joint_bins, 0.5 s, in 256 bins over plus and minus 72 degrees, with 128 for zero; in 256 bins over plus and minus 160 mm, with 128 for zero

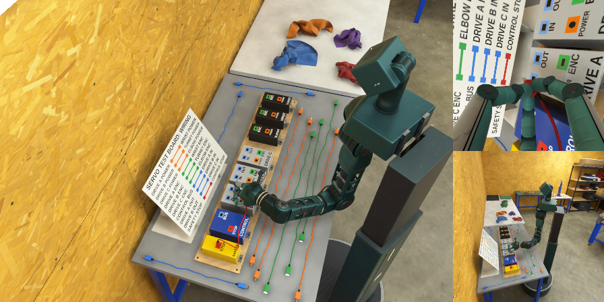R joints -73 -4 116 -79 -72 -115, 376 269 139, 73 5 -68, -68 -5 -73, 3, tips 0 -3 146, 12 7 150, -12 7 150. Torso joints 706. Base. Camera -333 847 1556, 50 -38 -78, -65 -76 -5

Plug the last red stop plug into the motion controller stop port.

127 133 129 132 123 120 0 128 128 128 128 128 128 129 129 128 128 128 128 128
